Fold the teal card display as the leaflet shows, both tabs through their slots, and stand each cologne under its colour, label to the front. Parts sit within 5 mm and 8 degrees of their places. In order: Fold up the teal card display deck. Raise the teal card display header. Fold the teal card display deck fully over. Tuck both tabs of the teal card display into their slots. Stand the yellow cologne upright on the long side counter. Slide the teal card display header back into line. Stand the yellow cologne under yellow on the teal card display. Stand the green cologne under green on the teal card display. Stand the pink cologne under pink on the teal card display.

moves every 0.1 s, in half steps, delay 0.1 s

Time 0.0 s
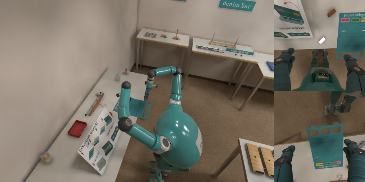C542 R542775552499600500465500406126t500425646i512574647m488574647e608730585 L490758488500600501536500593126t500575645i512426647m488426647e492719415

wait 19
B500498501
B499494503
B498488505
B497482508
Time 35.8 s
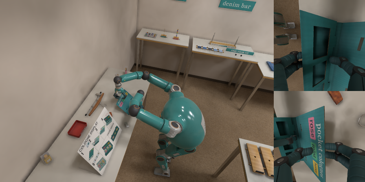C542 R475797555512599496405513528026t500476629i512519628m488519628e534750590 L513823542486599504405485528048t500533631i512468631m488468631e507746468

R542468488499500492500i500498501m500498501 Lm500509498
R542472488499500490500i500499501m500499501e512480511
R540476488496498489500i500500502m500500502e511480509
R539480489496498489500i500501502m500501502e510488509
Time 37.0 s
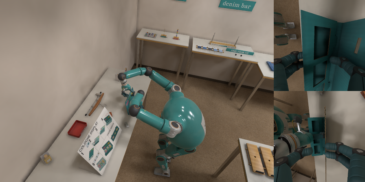C542 R497783548533594490410534526028t500476629i512521629m488521629e539740594 L514823542485599504405485528047t500533631i512469630m488469630e507746469

R508520497i500505504 Lm500507498
R504520499i500506505m500506505 Lt500497500
R502520499499500498500m500507506 Li500507498
Ri500507506m500508506
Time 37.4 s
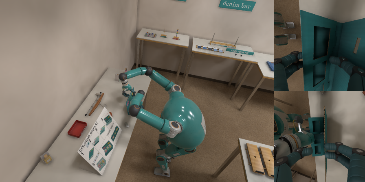C542 R498783548532594490410533526027t500476629i512520628m488520628e540740596 L514823542485599505405484528046t500532631i512469630m488469630e507746469

Ri500508506
Ri500509507m500509507
R500518500m500510507
R500514500502500499500i500510507m500510507 L493504498500500500500i500506498
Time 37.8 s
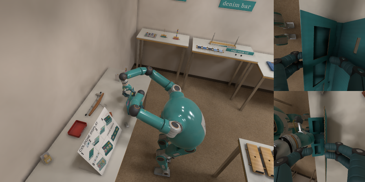C542 R498783548531594490409533526027t500476629i512520629m488520629e540740596 L514823542485599505405484528046t500532631i512469630m488469630e507746469

R500512500503500503500i500510507m500510507 L495500498502500506500t500500503i500504501m500504501
R502512499503500508500m500510506 L497494497503500508500i500503501
R504514501503498509500 L501488496503500509500t500501504i500501505m500500505
R506516500504498511500i500507504 L502482495503500514500t500502503i500499505m500499505
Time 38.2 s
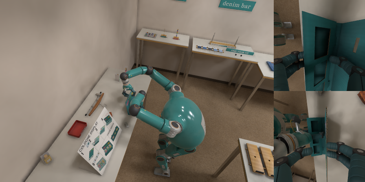C542 R498782548526596492408527527032t500476629i512525632m488525632e541739597 L514822542480598507406479528046t500533634i512470632m488470632e508745468

R508516497505500513500 L504480494503500516500i500499504m500498504
R509516497505500513500i500504503m500505503 L504482499505500515500t500501500i500499502m500499502
R509516497505500513500i500502502m500503502 L500484500505500515500t500501499i500499501m500499501
R510516499504500511500i500501502m500501502 L498488501504500511500t500501498i500499499m500499500
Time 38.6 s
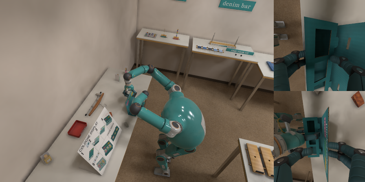C542 R499783548514599496405514528035t500476629i512528633m488528633e544737600 L515818542469594510410467527052t500536636i512466637m488466637e509740468

R510516499504500511500i500499501m500500501 L498490501501500510500t500501499
R510516499505500513500i500498501m500499501 L500492500501500508500t500501499m500500498
R512516498505498513500i500498501m500498501 L500494500m500500498
Ri500498501m500498501 L498498501501500502500i500501498
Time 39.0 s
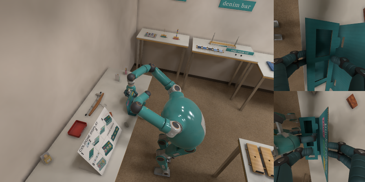C542 R500783547501600499404502528033t500476629i512527632m488527632e547735603 L515816542462592511412460527055t500537635i512464637m488464637e511737469

Ri500497500 L498498501
Rm500498500 Lm500501499
Ri500498500 Li500501499
hold
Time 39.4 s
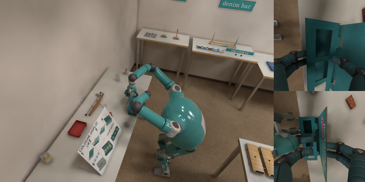C542 R501783547499600500404499527030t500476629i512523631m488523631e548735604 L514815542461591512413459526056t500537634i512464635m488464636e511737469

Rm500500501
Li500501500
L498502501501500502500
L496502501501500504500
L494502502502500506500
